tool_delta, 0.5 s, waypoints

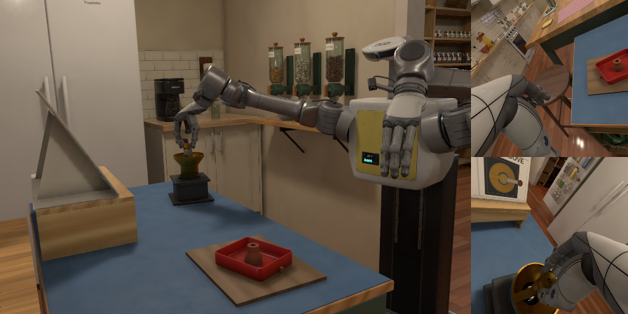R -168 200 1333, 0 100 0, -85 0 52, 24, tips 15 30 134, 26 69 135, 7 71 135, -11 47 60. L 320 179 811, 0 100 0, 49 0 87, 104, tips 9 10 133, 25 -112 135, 6 -113 135, -11 -113 131. Base. Camera 390, -1 18 98, 100 4 0

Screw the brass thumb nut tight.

R499500500500500500506t500496500i500504500m500504500r500500500 L500500500 B500500500
